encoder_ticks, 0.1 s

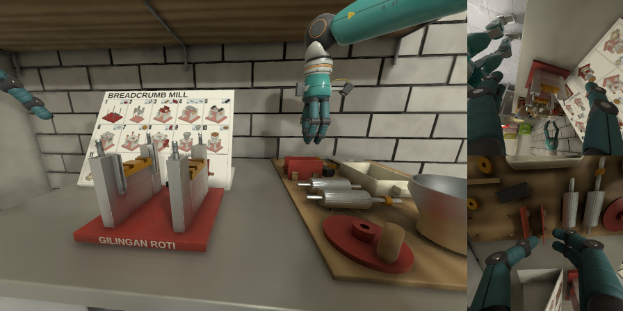R joints 99 75 -86 82 -74 88 52, 513 -360 134, -1 1 -100, -91 42 1, 22, tips 0 -20 145, 12 19 147, -12 19 147. L joints 83 61 -45 79 -72 99 33, 516 204 195, -6 -42 -91, 99 -13 0, 126, tips 0 75 146, 12 -74 147, -12 -74 147. Torso joints 480. Base. Head -20 14. Camera 196 -32 186, 91 -33 -24, -34 -94 0
3179,2906,1074,2986,1203,3047,2638,22,0,-20,145,12,19,147,-12,19,147,2987,2736,1539,2948,1228,3169,2429,126,0,75,146,12,-74,147,-12,-74,147,480,0,0,2048,1821,2207

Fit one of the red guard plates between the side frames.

3171,2901,1070,2985,1196,3040,2639,22,0,-20,145,12,19,146,-12,20,146,2987,2736,1539,2947,1228,3169,2429,126,0,75,146,12,-74,146,-12,-73,147,480,0,0,2048,1821,2207
